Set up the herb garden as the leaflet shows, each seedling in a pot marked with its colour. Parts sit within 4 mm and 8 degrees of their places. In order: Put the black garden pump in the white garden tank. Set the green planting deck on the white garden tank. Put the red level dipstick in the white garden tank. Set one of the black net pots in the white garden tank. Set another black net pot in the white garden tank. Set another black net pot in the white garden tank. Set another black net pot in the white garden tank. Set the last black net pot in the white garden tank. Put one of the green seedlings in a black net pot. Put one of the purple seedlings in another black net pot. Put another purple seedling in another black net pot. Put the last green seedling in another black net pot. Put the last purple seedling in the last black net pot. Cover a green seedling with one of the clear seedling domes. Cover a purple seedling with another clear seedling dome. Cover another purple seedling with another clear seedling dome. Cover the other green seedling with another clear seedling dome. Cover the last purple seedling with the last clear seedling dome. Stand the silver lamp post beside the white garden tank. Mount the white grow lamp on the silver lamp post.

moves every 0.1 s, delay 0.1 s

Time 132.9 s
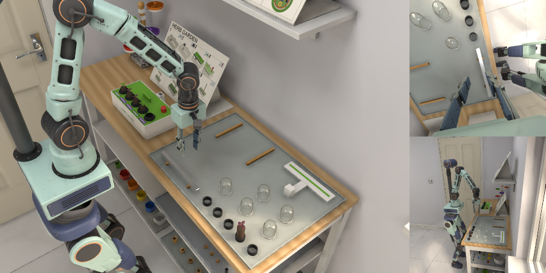C542 R491723480499600501420500440046e423598479

R531504454
R530504454
R530505454
R530505455499500499500
R530506455
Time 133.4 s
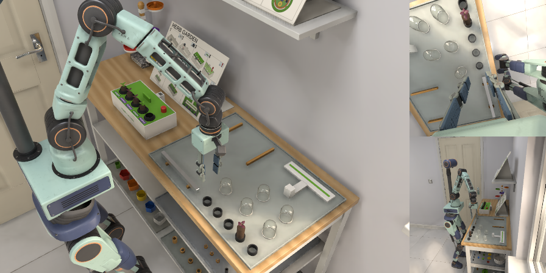C542 R508726454499600501420500440046e440605476

R530506454
R530507454
R529508456
R527508459
R521507468
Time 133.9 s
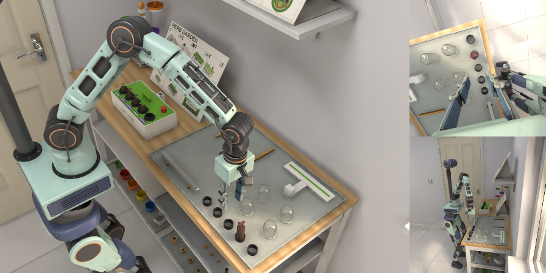C542 R522729432499600500420500440046e458617466

R513505479
R506502490
hold
hold
R500500500
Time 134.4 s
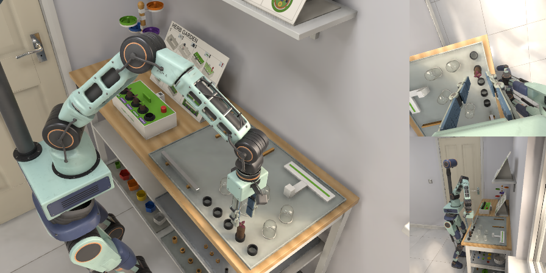C542 R528731424500600500420500440046e461620463

R500502500
R500508500
R500516501
R500522501
R500524501
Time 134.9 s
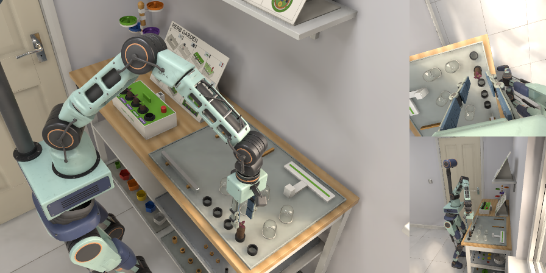C542 R528736424500600500420500440046e463623463

R500520500
R500514500
R500508500
R500505500
R500503500
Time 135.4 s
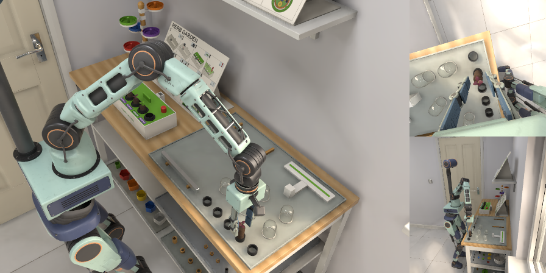C542 R528744425500600500420500440046e466626462

hold
hold
R500500500500500500479
hold
hold
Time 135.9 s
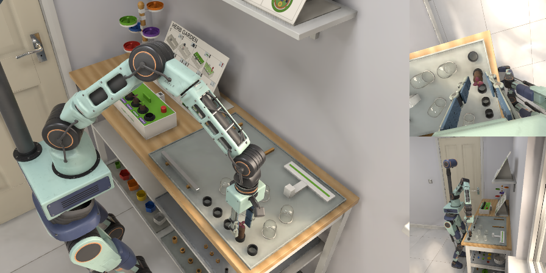C542 R528745425500600500420500440034e466626462

hold
hold
hold
R500488500e496495505
R498476503
R490471516
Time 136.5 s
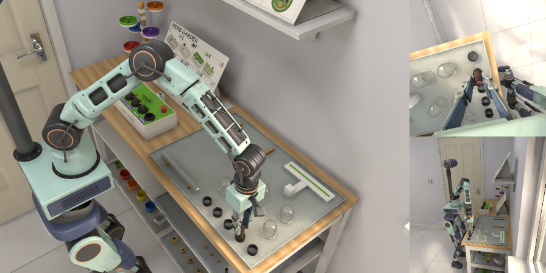C542 R528741425500600500420500440026e464623464

R481473529
R475478539
R472483543
R471487544
R471489545
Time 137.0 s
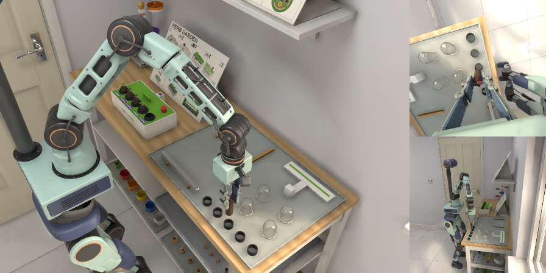C542 R514728445501600500420501440026e447609474

R471490544
R472490544
R471491545
R471492545
R472493544
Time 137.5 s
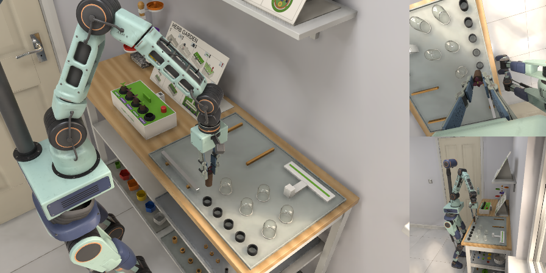C542 R498723470501600500420500440026e428600480

R471493545
R471493545
R471494545
R471494545
R471495545500500501500
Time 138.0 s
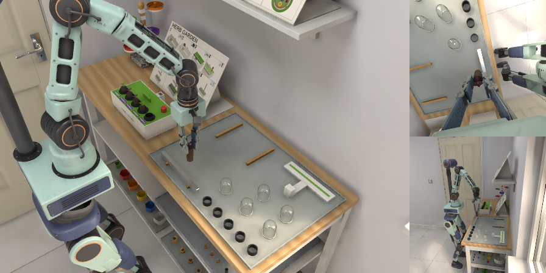C542 R481720495501600500420501440026e414595478

R471496544
R471496545
R472496545
R471496545
R471497545
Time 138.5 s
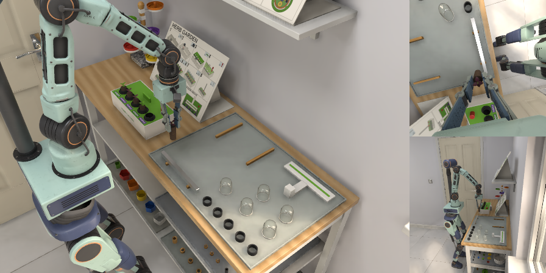C542 R467718517501600499420500440026e408595479

R471498545
R471500545
R472501544
R473502543
R474503541
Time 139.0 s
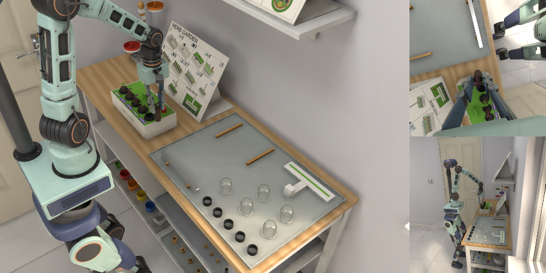C542 R450717542500600499420500440026e406596487

R480504532
R487504521
R493502510
hold
hold
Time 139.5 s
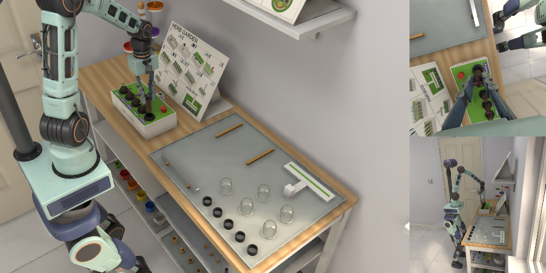C542 R442719554500600500420500440026e406598493

hold
hold
hold
R501507500
R501514499
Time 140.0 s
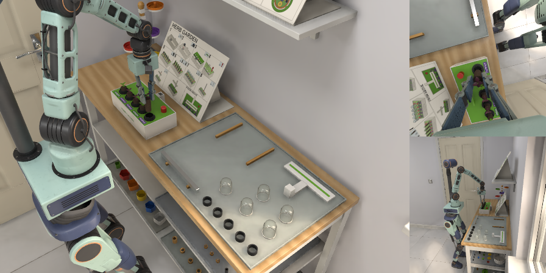C542 R442720554500600500420500440026e406598493

R500517499
R500516500
R500520500
R500524500
R500523500
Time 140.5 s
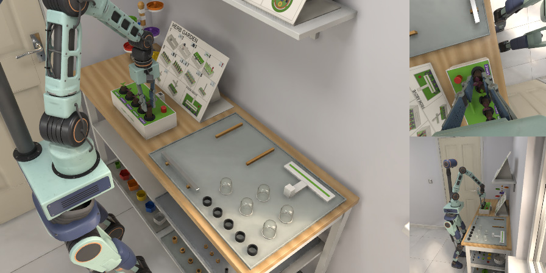C542 R442731554500600500420500440026e409600500

R500518500
R500512500
R500507500500500500514
hold
hold
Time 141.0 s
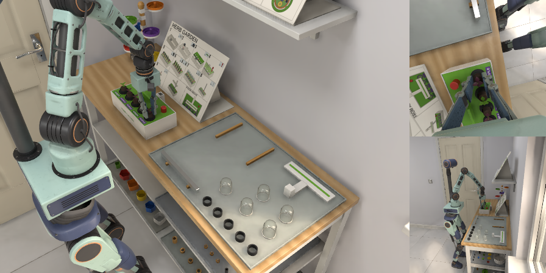C542 R442737554500600500420500440037e411602504

hold
hold
hold
R500488500
R501477499500500500503
R507470492
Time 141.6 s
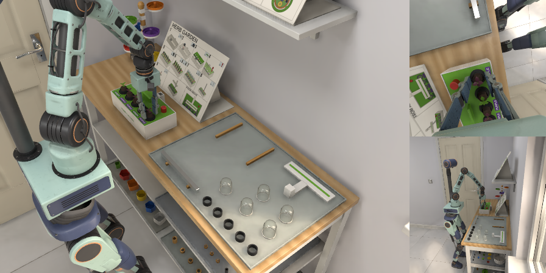C542 R442732554500600500420500440040e409601501

R515469484500500500507
R524479474
R531492466500500500505
R535500462
R536502461500500500505
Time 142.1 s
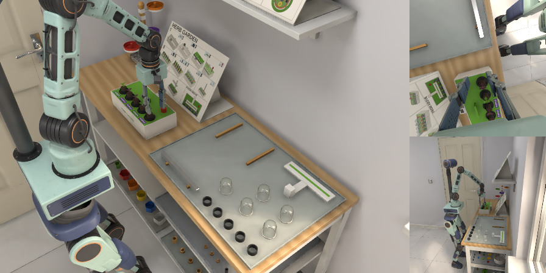C542 R454723541500600501420500440052e410597489

R535503462
R535505462499500500504
R535506462
R535506462
R534507462
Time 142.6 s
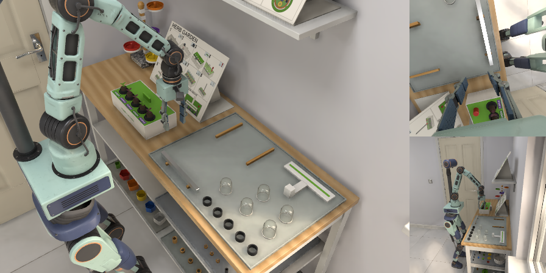C542 R474725520499600500420499440060e418598487

R535507463
R535508463500500499500
R535508462500500499503
R534509462
R534510463
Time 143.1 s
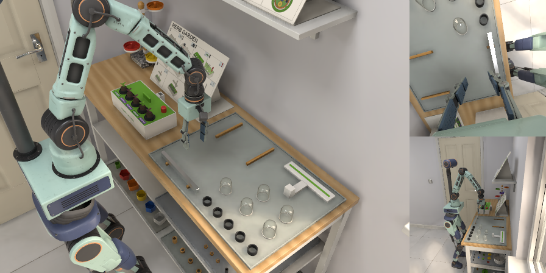C542 R493729499499600501420500440063e431602487

R535511462
R534511463
R532511465
R530511468
R523510476
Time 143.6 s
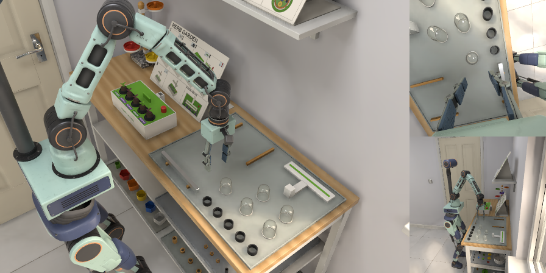C542 R514736477499600500420499440063e447611483

R515508484
R507504492
hold
R500499500
hold
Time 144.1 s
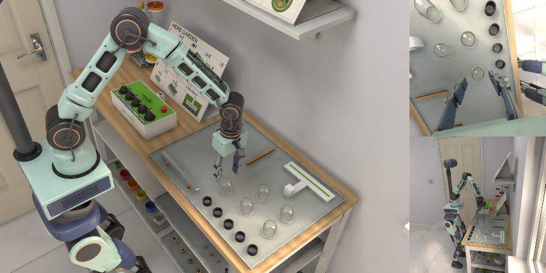C542 R518738473500600500420500440063e451613482

R500502500
R499512500
R499522501
R499527501
R500526500500501499500
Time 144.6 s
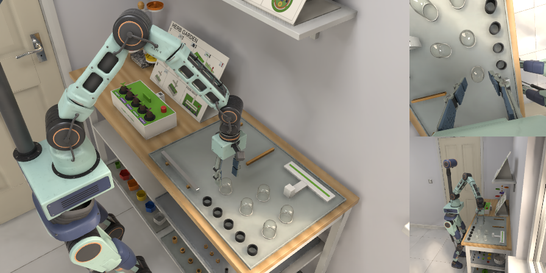C542 R518745473500600500420500440063e455616483

R500518500
R500510500
hold
hold
hold
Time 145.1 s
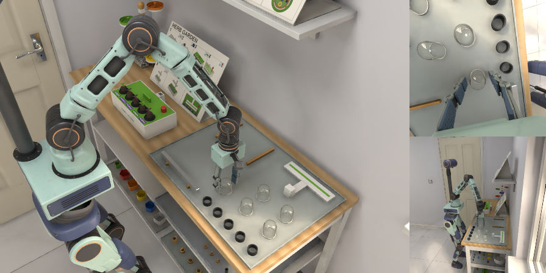C542 R518752473500600500420500440063e457619483

R500500500500500500479
hold
hold
hold
hold
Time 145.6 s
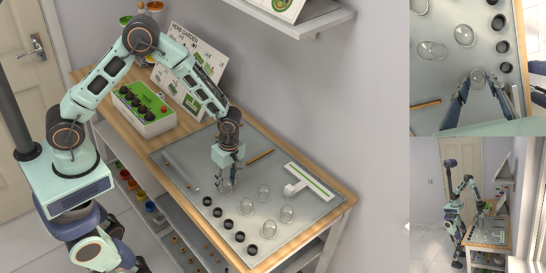C542 R518752473500600500420500440043e457619483

hold
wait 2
R497489503
R493479508
R483475520
R474477530500499501500
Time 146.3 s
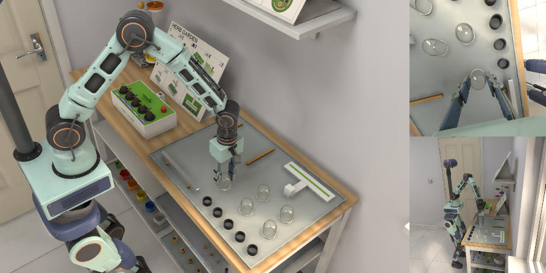C542 R514744477501600500420501441043e451614484

R470480536
R468482538
R467484538
R466485540
R467486540
